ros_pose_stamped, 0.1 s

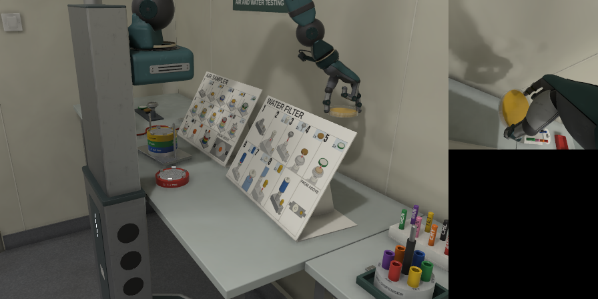R 507 -296 1117, -8 -12 -99, 92 -39 -2, 55, tips 15 1 124, 15 96 126, 6 45 63. Base. Camera -342 -1092 1412, 46 81 -36, 87 -50 0
pose: {position: {x: 0.5069, y: -0.2960, z: 1.1165}, orientation: {x: 0.832, y: 0.550, z: -0.066, w: 0.031}}
gripper: {position: 0.0547}
thumb: {thumb_x: 0.0154, thumb_y: 0.0007, thumb_z: 0.1243}
index: {index_x: 0.0153, index_y: 0.0956, index_z: 0.1261}
middle: {middle_x: 0.0062, middle_y: 0.0452, middle_z: 0.0631}
base: {forward: 0.0000, left: 0.0000, turn_left: 0.000}

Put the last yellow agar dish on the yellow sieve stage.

pose: {position: {x: 0.5006, y: -0.2947, z: 1.1515}, orientation: {x: 0.833, y: 0.549, z: -0.068, w: 0.028}}
gripper: {position: 0.0395}
thumb: {thumb_x: 0.0158, thumb_y: 0.0105, thumb_z: 0.1250}
index: {index_x: 0.0155, index_y: 0.0855, index_z: 0.1274}
